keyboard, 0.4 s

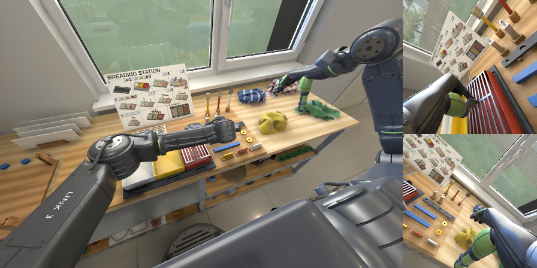R 309 277 412, 0 100 0, -35 0 94, 96, tips 15 -12 123, 21 106 124, 4 106 125, -13 107 122, -28 104 102. L -40 471 367, -36 93 -4, 48 15 -86, 0, tips 14 -40 124, 17 -51 126, 6 -45 63, -10 -43 56, -22 -42 51. Base. Camera 1370, 0 75 66, 100 0 0

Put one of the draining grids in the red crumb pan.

L> f9 w1 thumb 1 0 0
